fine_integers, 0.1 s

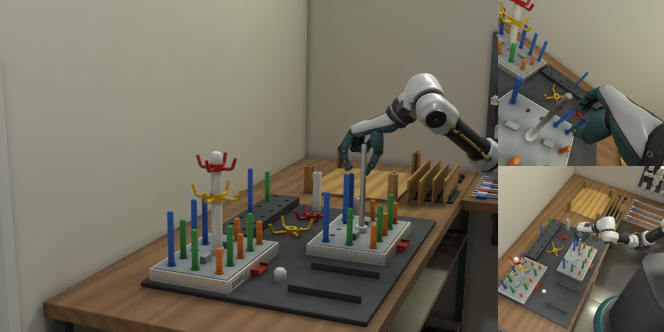R 427 -362 173, 17 -8 -98, 82 -54 18, 27, tips 15 26 124, 23 67 125, 6 68 125, -10 40 66, -21 39 60. Base. Camera 925 1207 541, -15 -96 -22, -99 16 0
42705,-36151,17256,26220,14258,1597,2661,1517,2601,12400,2348,6743,12486,649,6779,12501,-974,4006,6593,-2124,3916,5958,0,0,0

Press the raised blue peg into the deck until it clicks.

42726,-36146,16025,26228,14260,1588,2646,1529,2612,12404,2381,6781,12485,651,6799,12501,-977,4011,6545,-2062,3847,5978,7,2,0
